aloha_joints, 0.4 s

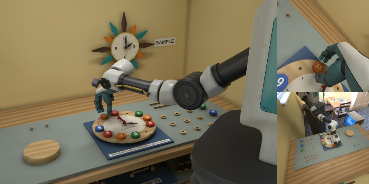R joints 45 -1 47 -13 -56 20, 674 -250 73, 0 0 -100, 96 -28 0, 38, tips 15 20 124, 24 74 126, 6 73 126, -10 40 66, -21 40 59. Torso joints 451. Base. Camera -48 577 590, 52 -77 -37, -83 -56 0
[0.780, -0.015, 0.818, -0.220, -0.981, 0.350, 0.40, 0.015, 0.020, 0.124, 0.024, 0.074, 0.126, 0.006, 0.073, 0.126, -0.010, 0.040, 0.066, -0.021, 0.040, 0.059, 0.451, 0.000, 0.000, 0.000]

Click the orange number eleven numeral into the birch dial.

[0.677, -0.028, 1.001, -0.225, -1.059, 0.337, 0.40, 0.014, 0.021, 0.124, 0.024, 0.074, 0.126, 0.006, 0.073, 0.126, -0.010, 0.040, 0.065, -0.021, 0.040, 0.060, 0.451, 0.000, 0.000, 0.000]
